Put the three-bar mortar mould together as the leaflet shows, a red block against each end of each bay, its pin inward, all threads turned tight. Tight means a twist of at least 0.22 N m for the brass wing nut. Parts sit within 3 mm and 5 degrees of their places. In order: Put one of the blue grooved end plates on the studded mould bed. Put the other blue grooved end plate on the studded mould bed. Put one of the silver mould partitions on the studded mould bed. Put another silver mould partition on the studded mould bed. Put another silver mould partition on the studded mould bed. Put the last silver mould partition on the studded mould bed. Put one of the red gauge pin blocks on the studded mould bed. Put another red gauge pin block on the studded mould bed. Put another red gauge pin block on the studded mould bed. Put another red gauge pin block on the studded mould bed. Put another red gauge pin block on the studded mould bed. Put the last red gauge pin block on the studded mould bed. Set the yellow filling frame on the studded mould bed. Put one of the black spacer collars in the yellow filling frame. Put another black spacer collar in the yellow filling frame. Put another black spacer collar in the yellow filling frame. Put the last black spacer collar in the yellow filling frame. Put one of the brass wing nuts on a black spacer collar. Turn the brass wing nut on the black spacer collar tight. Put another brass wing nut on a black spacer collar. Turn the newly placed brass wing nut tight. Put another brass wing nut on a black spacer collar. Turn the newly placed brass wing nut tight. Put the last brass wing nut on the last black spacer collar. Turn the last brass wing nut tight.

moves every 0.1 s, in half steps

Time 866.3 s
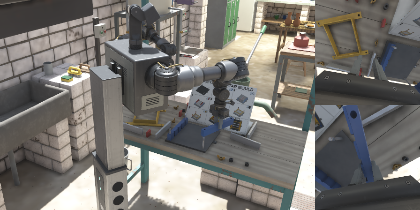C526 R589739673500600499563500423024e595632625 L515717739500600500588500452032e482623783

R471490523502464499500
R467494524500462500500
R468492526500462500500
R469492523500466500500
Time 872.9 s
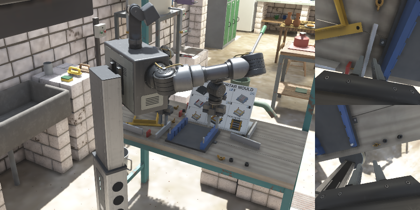C526 R575717635500600500588500452032e604616592 L511751704500600500588500453024e511658759

hold
hold
hold
L502516499
L502532501e494520500
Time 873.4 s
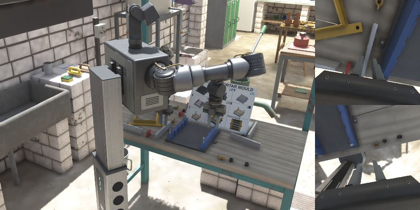C526 R575717635500600500588500452032e604616591 L511752703500600500588500453024e511659759

L501542502
L501544502
L500542500
L498534501
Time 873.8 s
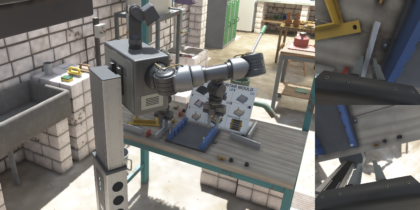C526 R575717635500600500588500452032e603616591 L512761704499600500588501453024e509665759

L499520498
hold
hold
L500498500
hold
